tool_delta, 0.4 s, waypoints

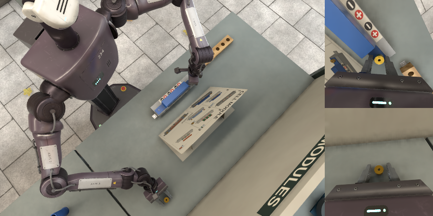R 18 1135 -189, 54 60 -58, -73 0 -68, 42. L 158 1085 439, 0 100 0, 3 0 100, 32. Base. Camera 1976, 0 97 25, 100 0 0

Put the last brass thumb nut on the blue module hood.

R497500502500500500500 L500500500 B500500500
